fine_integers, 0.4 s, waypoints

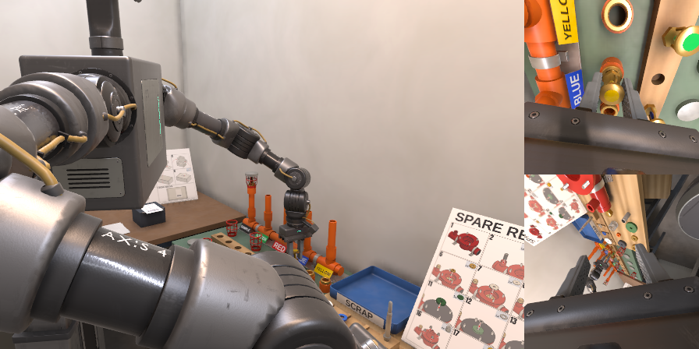R 420 -470 304, 35 67 -66, -72 -26 -64, 66. L 533 344 52, 1 0 -100, -94 -34 -1, 28. Base. Camera 268 -837 668, 12 96 -25, 99 -12 1
41999,-47026,30370,-19940,11202,355,6634,53304,34438,5193,-25710,18029,-131,2844,0,0,0

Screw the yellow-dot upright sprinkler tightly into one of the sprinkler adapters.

41573,-42712,25857,-20331,7938,-1176,6634,53179,34456,4778,-18462,25343,32,0,-6,0,-6
